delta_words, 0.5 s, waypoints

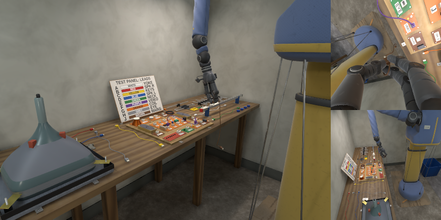R 300 308 1232, 27 94 -19, -17 24 96, 0, tips 0 -9 175, 15 13 178, -15 0 174. Base. Camera 1232, 0 29 96, 100 0 0

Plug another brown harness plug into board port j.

R left 59 down 22 away 40 tipaway 22 ccw 10t500522488i500476489m500489494 B500500500
